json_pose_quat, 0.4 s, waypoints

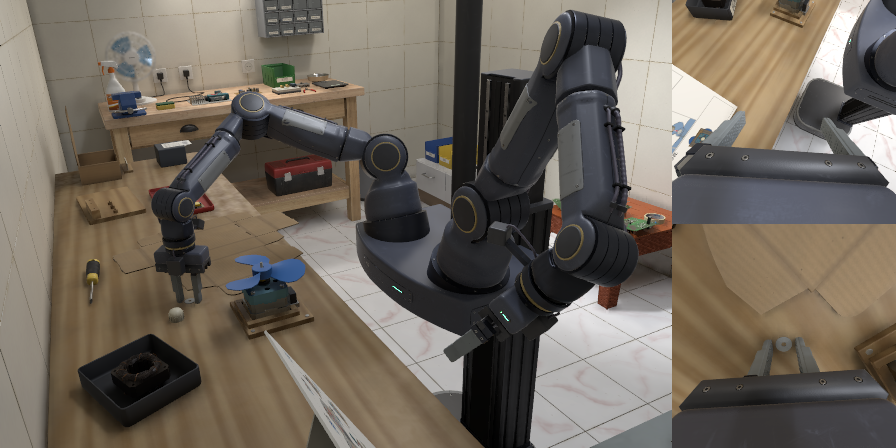R 572 -199 12, 0 0 -100, -83 56 0, 32. L 261 431 176, 23 -60 -76, -94 -35 0, 110. Base. Camera 713 983 640, -37 -85 -38, -91 42 -5
{"right": {"position": [0.572, -0.199, 0.012], "rotation": [0.000, 0.467, -0.884, 0.000], "gripper": 0.032}, "left": {"position": [0.261, 0.431, 0.176], "rotation": [0.194, 0.770, -0.538, 0.283], "gripper": 0.110}, "base": [0.000, 0.000, 0.000]}

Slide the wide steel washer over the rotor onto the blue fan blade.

{"right": {"position": [0.572, -0.199, 0.010], "rotation": [-0.001, 0.467, -0.884, -0.001], "gripper": 0.022}, "left": {"position": [0.262, 0.430, 0.177], "gripper": 0.109}, "base": [0.000, 0.000, -0.001]}
